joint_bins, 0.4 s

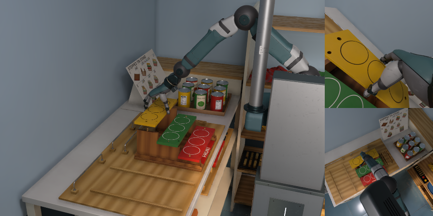R joints -89 42 97 4 -1, 52 625 207, 1 -2 -100, -1 100 -2, 93, tips 16 -7 124, 21 101 125, 4 100 126. Torso joints 805. Base. Camera -1526 61 969, 86 29 -41, 33 -94 1

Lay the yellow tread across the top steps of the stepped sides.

131 133 127 125 124 206 128 128 128 128 128 128 128 128 128 128 128 128 128
